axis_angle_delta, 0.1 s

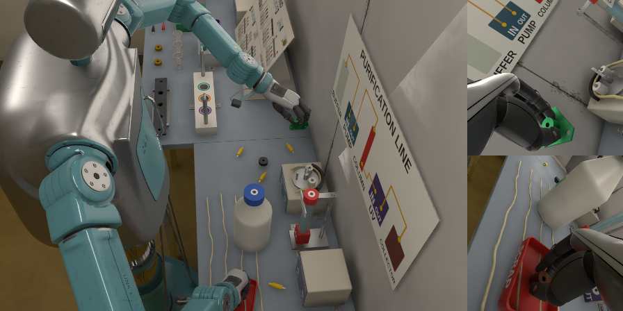R 304 -249 27, 12 -7 -99, 50 87 0, 15, tips 16 30 124, 21 61 125, 4 60 125. L 515 204 187, 45 -3 -89, -73 57 -39, 14, tips 15 -30 124, 21 -58 125, 4 -60 125. Base. Camera 252 -710 1146, 6 64 -77, 100 -8 1

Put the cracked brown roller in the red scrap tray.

right position: 0.0 0.0 -0.5; rotation: -0.58 -0.53 -0.62 0.1; gripper: 0.0; thumb: 0.0 0.7 -0.2; index: 0.0 -0.4 -0.1; middle: 0.0 -0.4 -0.2
left position: 0.0 0.0 0.0; gripper: 0.0; thumb: 0.1 -0.6 -0.1; index: 0.0 0.5 -0.2; middle: 0.0 0.2 0.0
